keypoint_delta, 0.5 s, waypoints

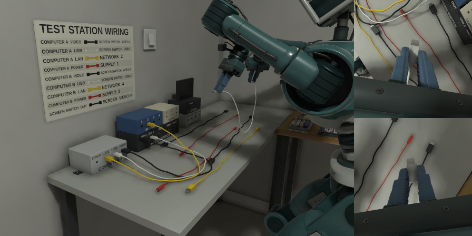R 384 192 1400, -8 86 50, 99 0 16, 15. L 161 180 1043, -49 86 -14, -27 1 96, 15. Base. Camera 420, 0 27 96, 100 -1 0

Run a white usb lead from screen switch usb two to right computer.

R461458411481500484448500491 L454496499506501522486501549
